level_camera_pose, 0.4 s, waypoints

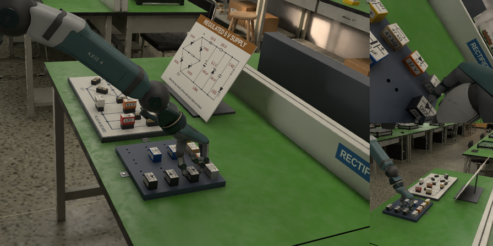R 83 636 1028, 8 98 -19, 91 1 41, 13, tips 15 27 125, 15 68 125, 6 43 74. Base. Camera 664, 4 44 90, 100 -10 0
R521659507508598481591501541013t500500500i500500500m500500500 B500500500

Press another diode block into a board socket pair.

R521660507508598480591501541000t500509498i501490498m500501500
